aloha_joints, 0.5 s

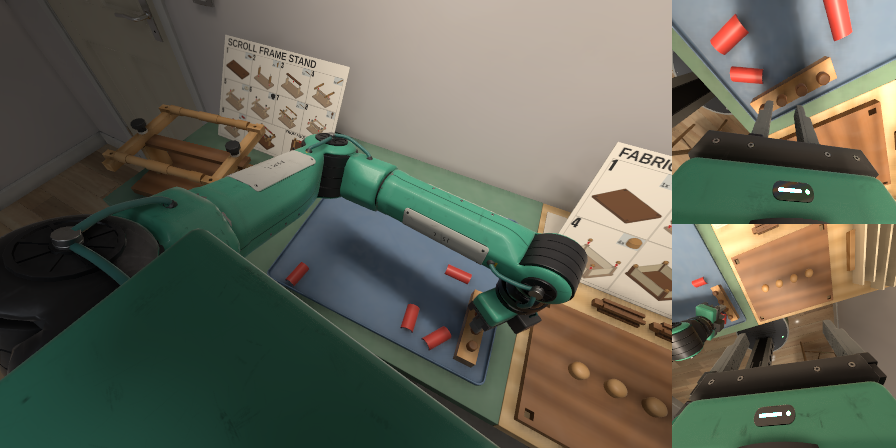R joints 117 65 -93 118 -70 103 -125, 462 -321 387, 0 0 -100, 0 -100 0, 110. L joints 67 11 -87 106 -112 95 -29, 438 -63 85, 0 1 -100, 85 -53 0, 32. Torso joints 667. Base. Head 37 53. Camera 115 42 649, 48 36 -80, 60 -80 0
[1.171, 0.193, -1.516, 1.844, -1.961, 1.656, -0.509, 0.29, 2.035, 1.135, -1.629, 2.068, -1.222, 1.793, -2.175, 1.00, 0.667, 0.000, 0.000, 0.000, 0.639, 0.921]

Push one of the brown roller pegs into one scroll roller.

[1.165, 0.198, -1.521, 1.847, -1.967, 1.650, -0.509, 0.29, 2.035, 1.135, -1.629, 2.068, -1.222, 1.793, -2.175, 1.00, 0.667, 0.000, 0.000, 0.000, 0.636, 0.921]
